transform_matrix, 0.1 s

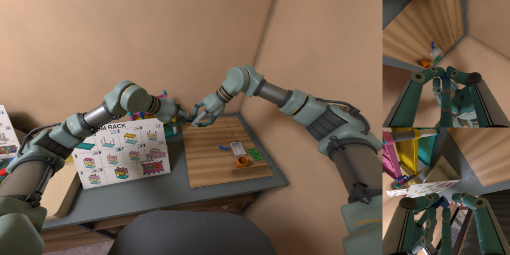R 545 -4 293, -1 60 -80, -87 -41 -29, 29, tips 0 -24 146, 19 11 146, -19 12 146. L 548 40 312, 41 -64 -65, 91 23 35, 7, tips 0 8 145, 12 -6 147, -11 -6 146. Base. Head 2 43. Camera 110 3 671, 73 2 -69, 3 -100 0
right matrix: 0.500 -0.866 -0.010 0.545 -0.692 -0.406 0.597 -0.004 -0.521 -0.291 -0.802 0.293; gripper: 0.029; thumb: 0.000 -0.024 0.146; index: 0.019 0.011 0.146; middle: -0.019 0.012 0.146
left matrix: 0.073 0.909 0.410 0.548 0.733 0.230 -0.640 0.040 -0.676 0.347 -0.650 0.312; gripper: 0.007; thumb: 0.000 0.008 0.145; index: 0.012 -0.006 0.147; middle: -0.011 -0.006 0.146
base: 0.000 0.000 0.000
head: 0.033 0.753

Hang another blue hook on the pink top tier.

right gripper: 0.031; index: 0.020 0.011 0.147; middle: -0.020 0.012 0.146
left gripper: 0.000; thumb: 0.000 0.005 0.144; index: 0.002 -0.002 0.142; middle: -0.002 -0.004 0.142
